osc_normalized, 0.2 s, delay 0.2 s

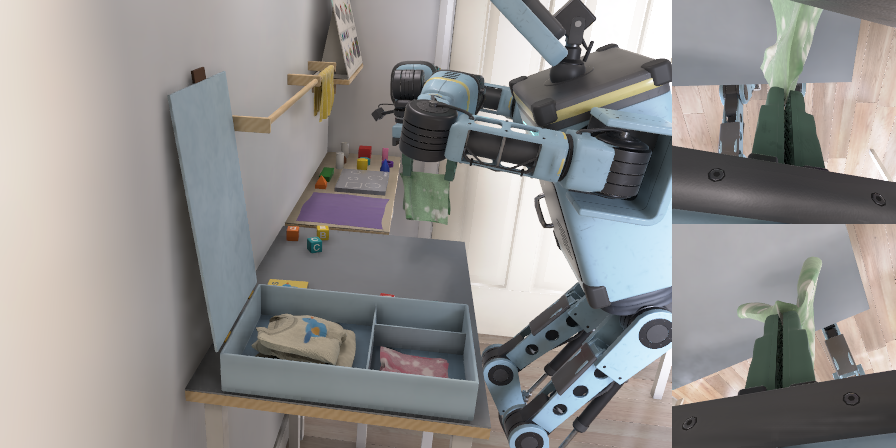R 416 -99 222, -7 1 -100, -26 -97 1, 2. L 314 -74 225, 6 -2 -100, -26 -96 0, 3. Base. Camera 431 1314 648, 10 -92 -38, -99 -13 4

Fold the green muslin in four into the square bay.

[0.000, 0.000, 0.000, 0.000, 0.000, 0.000, 1.00, 0.000, 0.000, 0.000, 0.000, 0.000, 0.000, 0.92, 0.021, 0.164, 0.037]
